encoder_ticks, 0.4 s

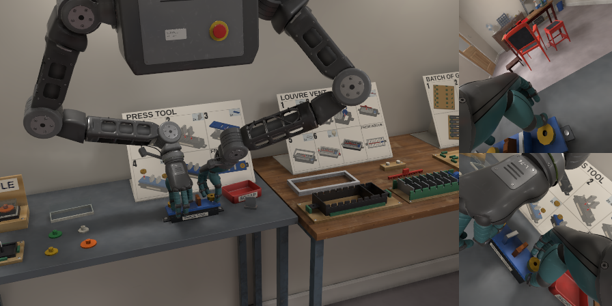R joints -38 34 -57 115 -54 -48 68, 84 -63 58, 1 -1 -100, 94 35 1, 40, tips 15 19 125, 24 74 126, 7 74 125, -10 40 66. L joints 20 29 -95 107 56 -76 -93, 41 51 54, 0 1 -100, 99 11 0, 30, tips 24 -29 123, 24 -74 125, 6 -74 126, -10 -40 66. Torso joints 567. Base. Camera -1248 274 737, 89 -27 -37, -30 -95 -4
1618,2440,1405,3361,1435,1498,2816,40,15,19,125,24,74,126,7,74,125,-10,40,66,2271,2382,972,3261,2685,1184,987,30,24,-29,123,24,-74,125,6,-74,126,-10,-40,66,567,0,0,2048

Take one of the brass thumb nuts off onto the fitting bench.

1618,2439,1404,3361,1434,1498,2816,40,15,19,125,24,74,126,7,74,125,-10,40,65,2289,2357,988,3232,2709,1171,969,40,9,-18,124,24,-74,125,6,-74,126,-10,-40,65,567,0,0,2048
